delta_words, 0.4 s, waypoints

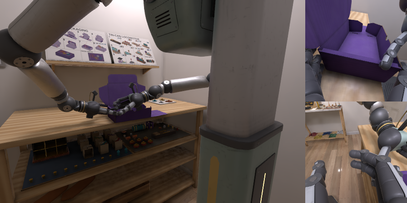R -178 168 711, -83 31 -47, -50 -3 87, 57, tips 0 -78 144, 23 -4 138, 0 -4 137, -23 84 142. L -233 212 832, 75 30 59, 63 -6 -77, 126, tips 0 93 133, 23 -85 140, 0 -79 144, -23 -78 144. Base. Camera 1059, 0 18 98, 100 -1 0

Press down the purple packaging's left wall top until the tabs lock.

R right 2 down 5 near 2 tipnear 1 tipright 1 close 1t500500500i500499499m500500500r500493504 L right 0 tipaway 0 close 20t500469514i500519507m500519507r500517506 B500500500
